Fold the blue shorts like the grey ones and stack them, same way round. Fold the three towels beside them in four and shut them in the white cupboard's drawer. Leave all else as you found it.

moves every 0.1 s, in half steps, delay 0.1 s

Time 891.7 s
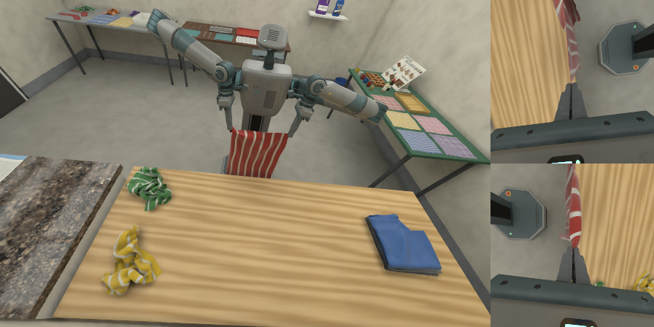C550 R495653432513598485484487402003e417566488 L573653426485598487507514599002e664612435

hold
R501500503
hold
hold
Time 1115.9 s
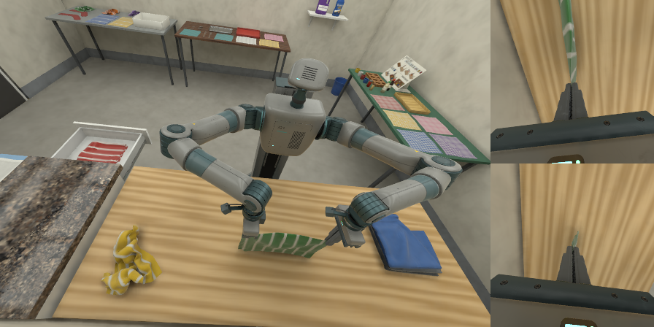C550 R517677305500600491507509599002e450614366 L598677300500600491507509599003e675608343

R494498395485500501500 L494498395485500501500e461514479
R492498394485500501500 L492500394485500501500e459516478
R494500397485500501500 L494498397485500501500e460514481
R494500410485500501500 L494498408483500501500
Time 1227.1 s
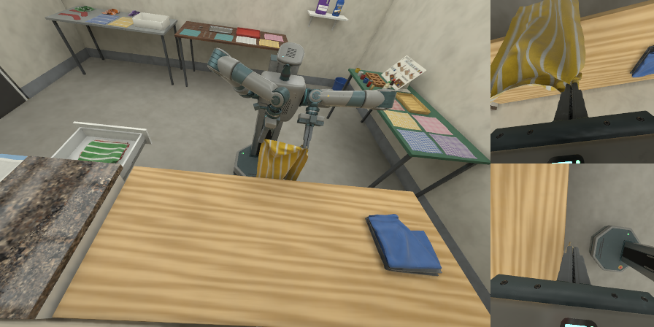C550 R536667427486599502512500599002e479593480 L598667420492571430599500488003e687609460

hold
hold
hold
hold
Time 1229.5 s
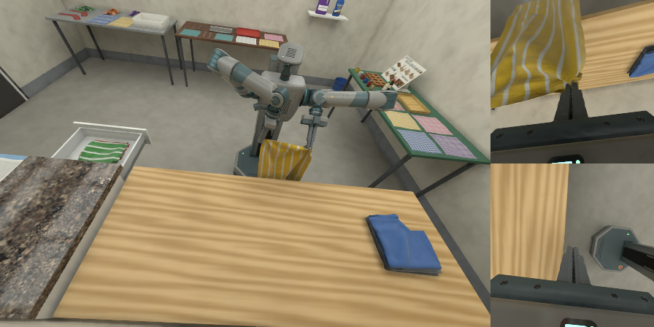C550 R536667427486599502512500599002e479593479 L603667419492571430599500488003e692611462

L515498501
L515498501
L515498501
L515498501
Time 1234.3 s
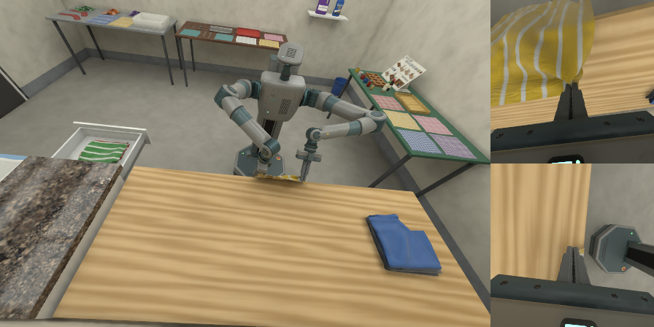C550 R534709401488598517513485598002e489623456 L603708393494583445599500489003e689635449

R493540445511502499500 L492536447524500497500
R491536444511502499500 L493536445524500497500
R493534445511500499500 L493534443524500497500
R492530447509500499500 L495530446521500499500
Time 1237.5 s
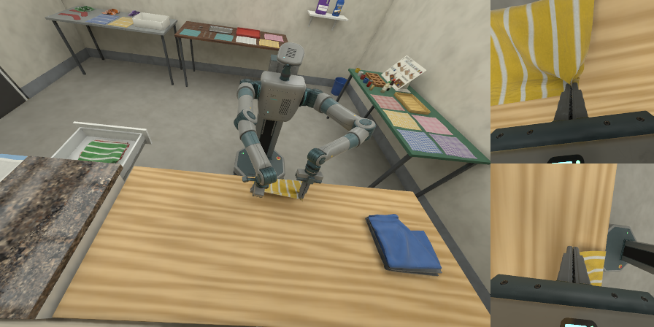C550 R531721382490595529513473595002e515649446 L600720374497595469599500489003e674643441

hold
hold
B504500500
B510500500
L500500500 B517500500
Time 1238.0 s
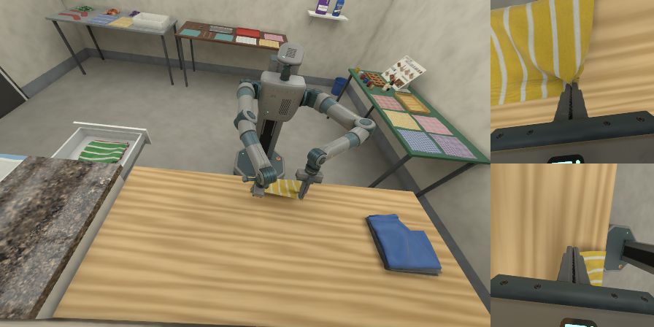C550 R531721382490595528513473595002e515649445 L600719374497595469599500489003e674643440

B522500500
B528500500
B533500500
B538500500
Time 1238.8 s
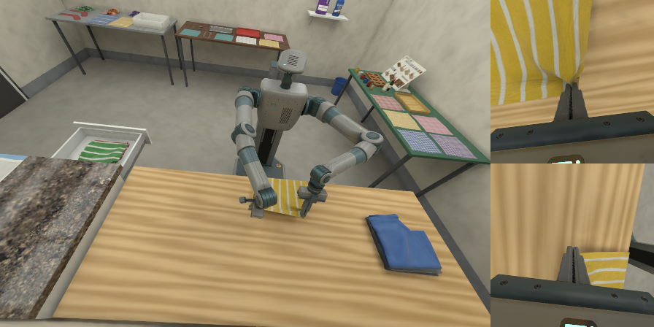C550 R528721356490595529513473595002e512649419 L598720348496595469599500489003e671643414

B552500500
B553500500
B553500500
B552500499
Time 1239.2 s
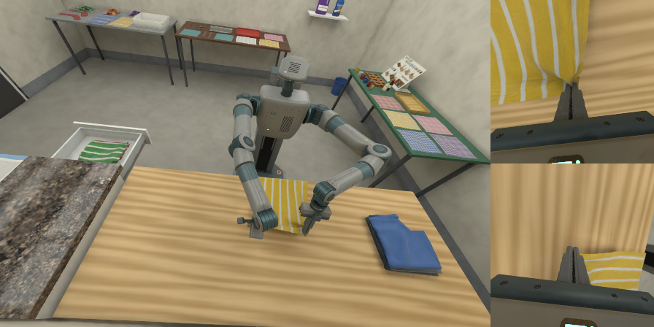C550 R526721334490595529513473595002e510649397 L596720326497595469599500489003e669643392

B551500499
B549500500
B546500500
B542500500
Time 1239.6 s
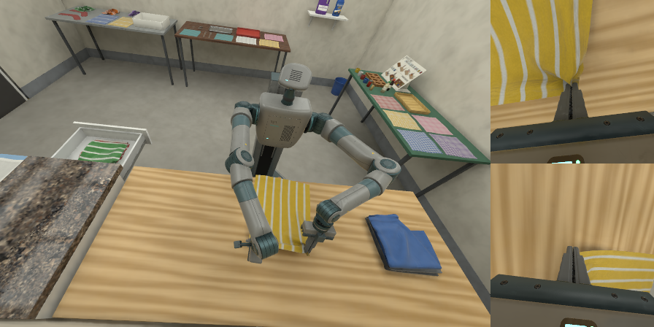C550 R524721310490595529513473595002e508649376 L593720301497595469599500489003e667643370

B539500500
B534500500
B529500500
B523500500
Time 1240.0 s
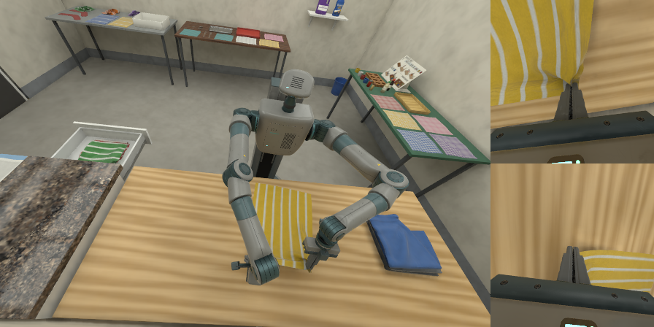C550 R522721294490595529513473595002e506648359 L591720286496595469599500489003e665643354

R499496508 B517500500
B510500500
B504500500
hold
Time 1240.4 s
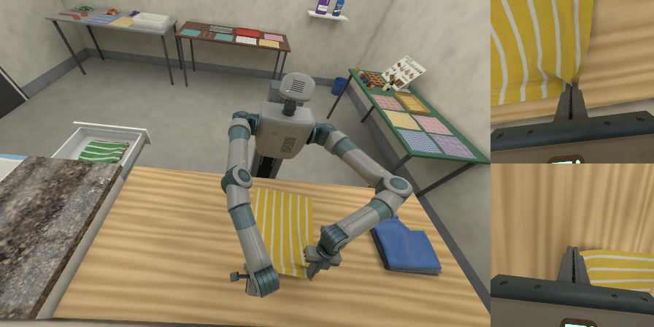C550 R522721288490595529513473595002e505648351 L591720279496595469599500489003e664643346

hold
hold
hold
hold
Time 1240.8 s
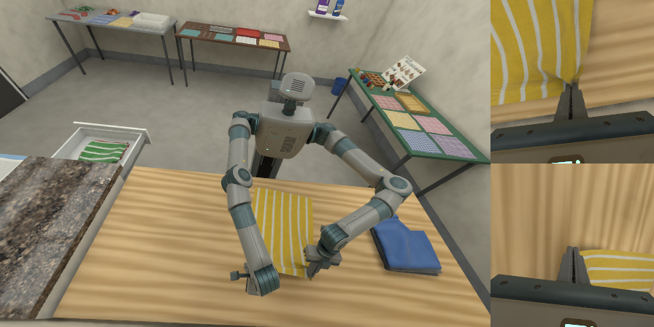C550 R522721288490595529513473595002e505648351 L591720280496595469599500489003e664643346

hold
hold
R498498506500496500500 L499498502
R499500504500490500500 L500500500
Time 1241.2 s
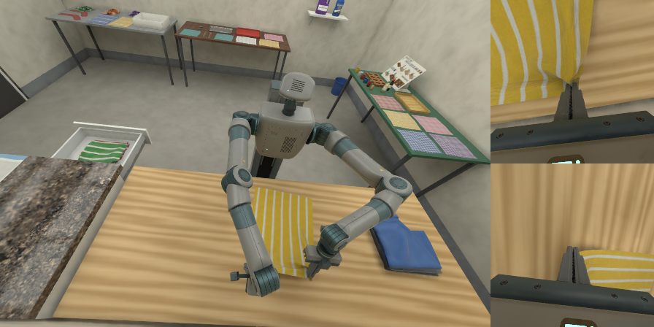C550 R522721288490595529513473595002e505649351 L591720280496595469599500489003e664643346

R499502502501482498500 L499502497
R501504498499470497500 L497504495503500499500
R499506496499462497500 L498506493
R499506496499458497500 L499506491504500499500
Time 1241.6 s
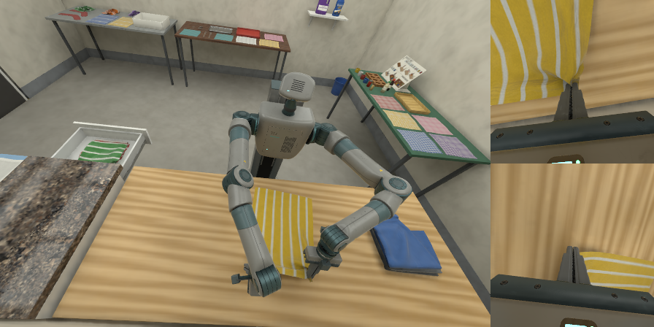C550 R522722287487595528503473596002e506649351 L591721279497595470599500489003e664643346

R499508496499458496500 L499508491
R499508496499458496500 L499508491
R501508496499458496500 L497508491503502499500
R499508496499458497500 L496508492
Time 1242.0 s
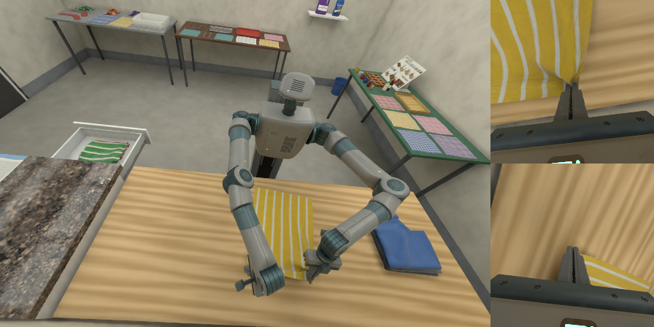C550 R522723286484596524480473594002e507649351 L591722277497596472599500489003e662645345

R499508496499460497500 L496508492504502499500
R499508496501460498500 L498508493
R499508496499462497500 L499508491
R499508496499462496500 L499510491503500499500
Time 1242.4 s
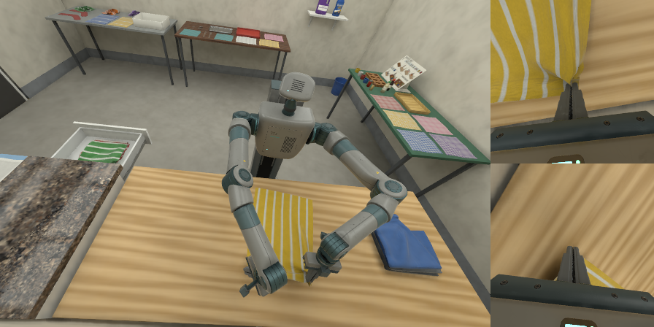C550 R522725284480596520460474588002e506648351 L590724276497596474599500488003e660646344

R499508496499462496500 L499510491
R499508496501462496500 L498510493503500499500
R499510496501462498500 L498510493
R501510496502464501500 L498510493502500501500
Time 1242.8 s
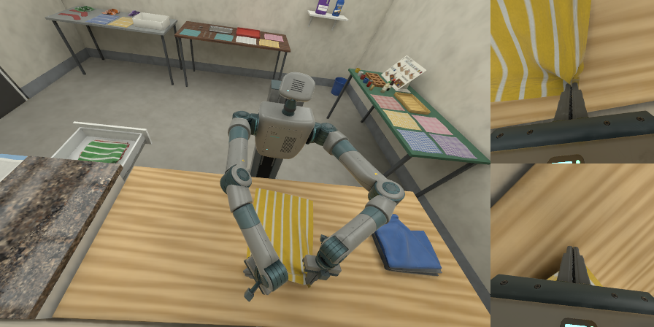C550 R522726283478596515442475577002e504648351 L590726274497597475599500488003e658647343

R500510494502464501500 L498510493502500501500
R500510494504466501500 L498508493504500499500
R499510496504466501500 L500510494
R499508496504466501500 L500510494
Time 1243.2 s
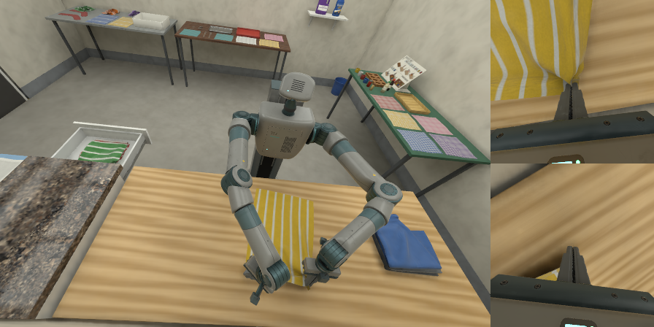C550 R522728282475596513428473564002e505649351 L590728272497597477599500488003e657649343

R499508496503468503500 L500510494503500499500
R499508496505468504500 L498510493503500499500
R497510495505468504500 L499510491503500499500
R497510495505468504500 L498510493503500499500
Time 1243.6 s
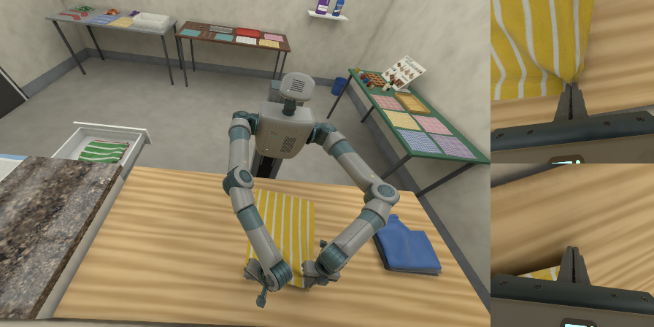C550 R523730280472596510418471550002e507650351 L590730271497598479599500488003e655651342

R499510497506468502500 L501510492503500499500
R499510497506470502500 L502510494503500499500
R497510497503470503500 L502512494503500499500
R497510497503470503500 L502512494503500499500
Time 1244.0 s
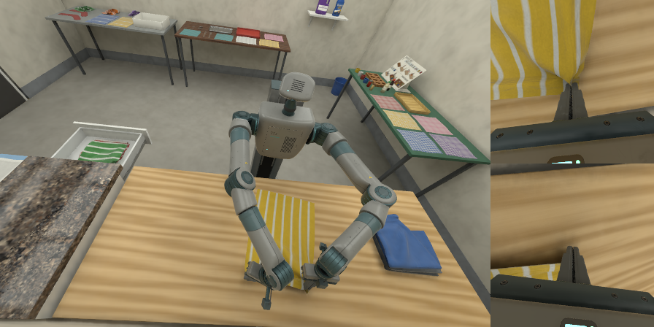C550 R523732279470595508412469535002e509652351 L589732270497598480599500488003e653652341

R497510497503470503500 L502512494503500499500
R495510496505472504500 L502510492
R495510496503474503500 L502508494
R494508498503478503500 L504508495501500498500
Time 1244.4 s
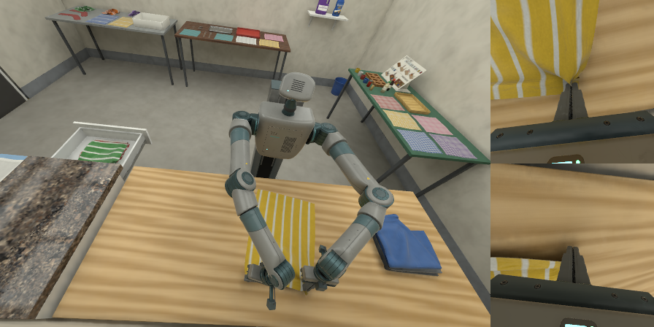C550 R523734278467594505408467520002e509653351 L589734269497598482599501488003e651654341

R496504501502484501500
R495500503502490501500 L505502497
hold
R492498504
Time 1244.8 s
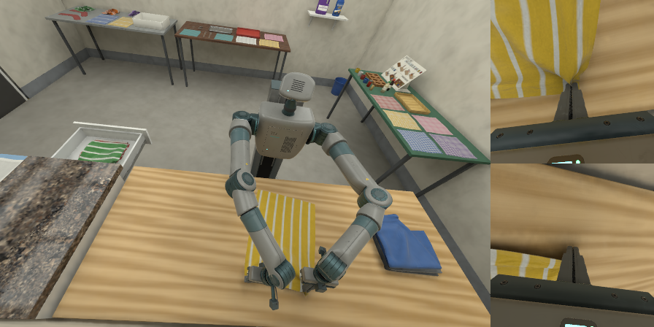C550 R523735277467594504407467512002e509653351 L589735268497598482599501488003e650655341

L506498500501498498500
R496498505 L501498503
L503498503
L503498503499500497500
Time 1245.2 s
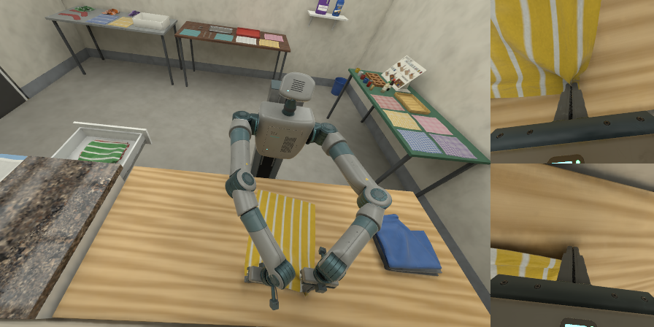C550 R524735277467594504406467511002e509653351 L588735268497598483599501488003e649655340

hold
hold
hold
R488496505499500502510 L506498500
R484496505499500502523 L506498502
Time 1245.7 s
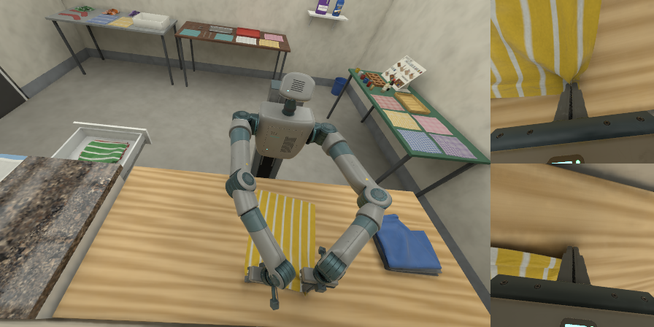C550 R524735277467594504406466511002e509653351 L588735268497598483599501488003e649655340

R479494506
R482492505 L499498504
R482492505 L499500502
R485492501500500500504
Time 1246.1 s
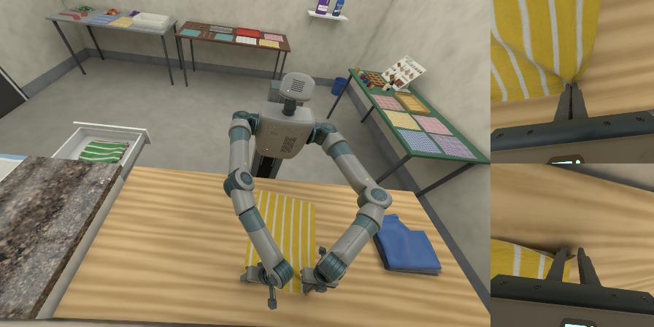C550 R521734277466594504407466511025e507652351 L589735268498598482599500488003e650655341

R486492498 L499500502
R485492493
R487494487
R489494484
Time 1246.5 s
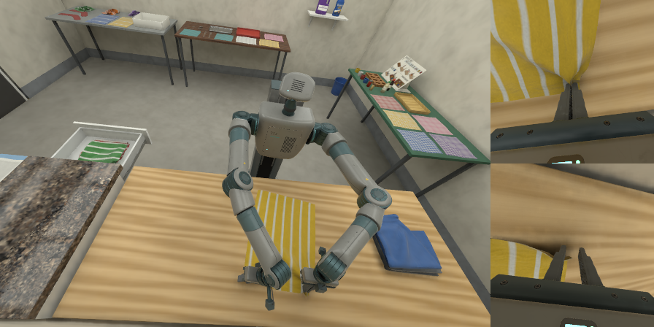C550 R519733277466594504407466511029e506652351 L589735268498598482599500488003e650655340

R489494482
R492494480 L501500503
R492496485
R495498490
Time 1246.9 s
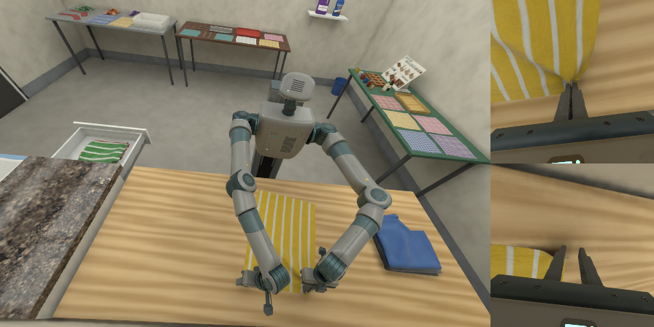C550 R517733273466594504407466511029e511655350 L589735268498598482599500488003e650655340

hold
R497498501
hold
hold
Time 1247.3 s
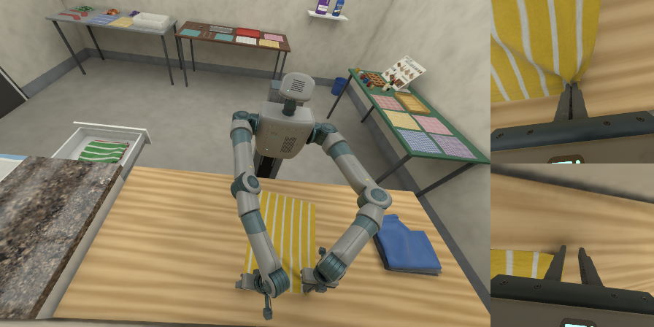C550 R517733271466594504407466511029e515658350 L589736268498598482599500488003e650656340

hold
hold
L503498503500500500516
L508500502502500501530
L510500501
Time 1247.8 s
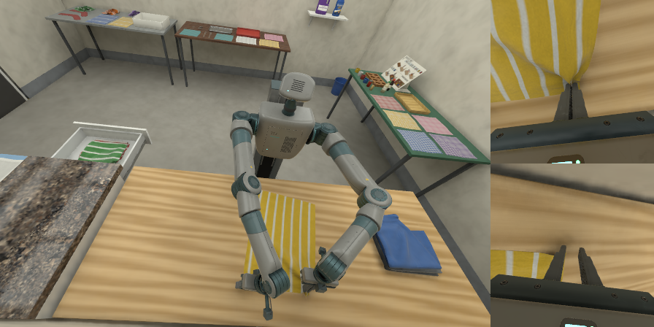C550 R517733271466594504407466511029e516658350 L589736268498598482599500488014e650656341

L513500500500500500512
L513498500
L515498501500500500508
L515496501
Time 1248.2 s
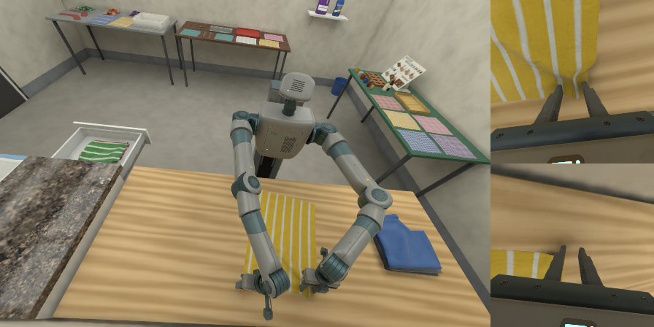C550 R517733271466594504407466511029e516658350 L591736268498599483599500488045e651656341

L515498501500500500503
L515498501
L514498502
hold
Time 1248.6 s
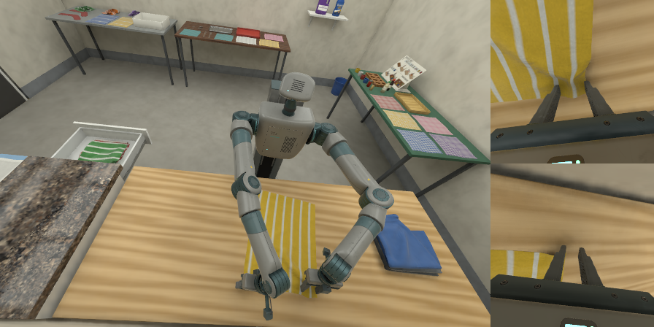C550 R517733271466594504407466511029e516658350 L594736267497599483599500488056e653656341

hold
hold
hold
R496480507501500498504 L499484502
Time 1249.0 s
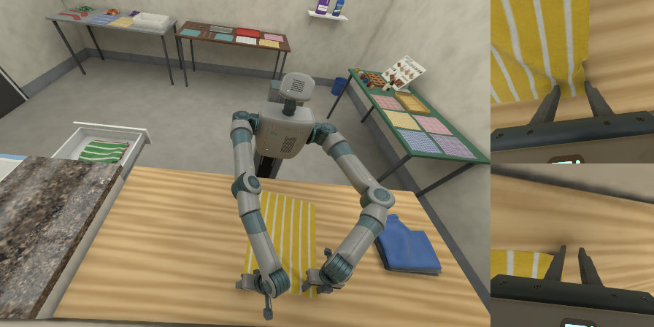C550 R517733271466594504407466511029e516658350 L595736267497598483599500488056e654656341

R493462508499500497508 L499468502499498502500
R490442511497506495500 L501448504499494502500
R488432517494514492504 L501434509501488503500
R489434528491526489500 L503426518503480503500e503458505
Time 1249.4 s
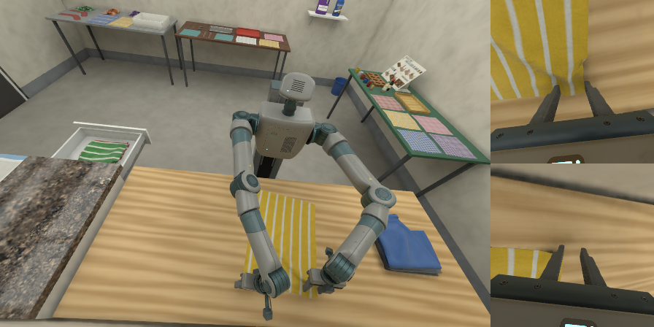C550 R516729271467594504406467512037e513655350 L595733267497598483599501489056e654655342

R491440541489534488503 L506424527503474503500e505456504
R495450555488538486500 L508430539506470502500
R499456563488540486500 L510436545506470502500
R502462566490540486500 L512446548505466504500
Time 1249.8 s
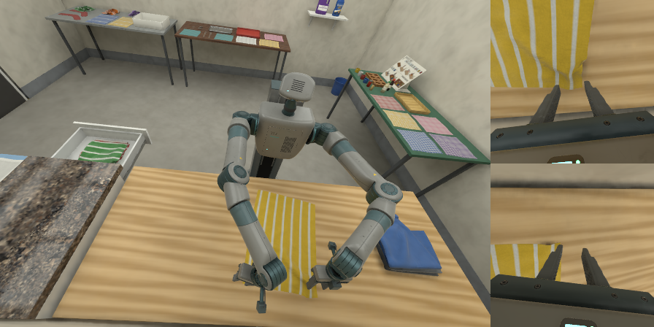C550 R515719276473596503408473528044e499643352 L596721270498599484600503501056e657647343

R505466563492542487504 L512454548505464504500
R506468559493542489500 L510462547505460504500
R507470557494542492500 L510466545506458502500
R505470554496542492500 L509470545506456502500
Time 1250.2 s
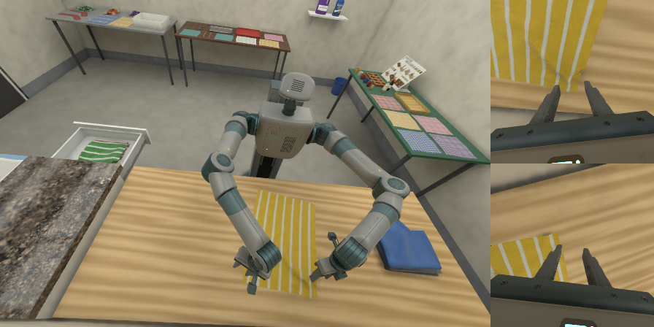C550 R515714285480598502415481549048e485635357 L598714277499599486598504520056e662643345

R505472554496542492500e467470519 L509470545506456502500e510476508
R506472552496542492500 L509470545506456502500
R508474553496542492503 L510472547506456502500
R508474553497540495500 L508472547505456504500
